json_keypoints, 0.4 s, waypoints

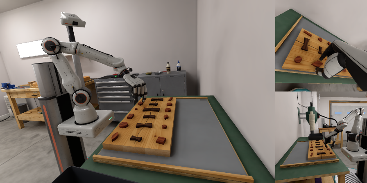R 436 120 75, 2 -1 -100, 95 -32 2, 22, tips 21 36 176, 22 95 178, 10 64 90, -14 61 80, -31 59 73. Base. Camera 727 -757 369, -31 92 -25, 95 30 -10
{"arm": {"points": [433.8, 120.7, 195.1, 416.5, 126.7, 74.7, 456.2, 113.4, 75.6], "thumb": [21.3, 35.9, 176.0], "index": [21.8, 94.7, 177.9], "middle": [9.6, 63.5, 89.8], "ring": [-14.4, 60.5, 80.3], "little": [-31.3, 58.8, 73.0]}, "base": [0.0, 0.0, 0.000]}

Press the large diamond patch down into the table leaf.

{"arm": {"points": [415.3, 128.7, 198.8, 388.9, 137.4, 79.9, 430.8, 123.4, 77.8], "thumb": [21.4, 35.5, 176.0], "index": [21.8, 97.2, 177.8], "middle": [8.4, 64.6, 101.0], "ring": [-14.6, 58.6, 90.3], "little": [-31.6, 57.1, 80.0]}, "base": [-0.2, -0.4, 0.000]}
